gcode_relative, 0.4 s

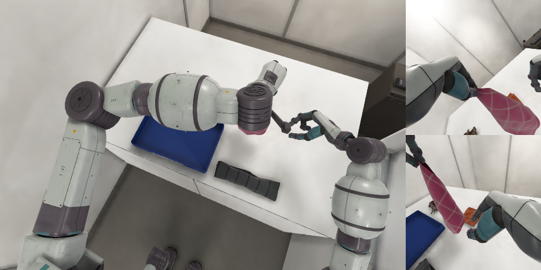R 847 -215 1018, -22 63 -74, 94 34 1, 13, tips 22 34 154, 23 81 155, 9 54 93. L 853 -51 1206, 35 18 -92, -94 8 -34, 0, tips 21 -50 154, 26 -68 156, 9 -56 78. Base. Camera 404 -83 1847, 30 20 -93, 45 -89 -4

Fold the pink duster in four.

T1 G91 G1 X0.0 Y0.0 Z0.0 A0.0 B0.0 C0.0 S13.0
T2 G91 G1 X-0.6 Y0.7 Z-1.1
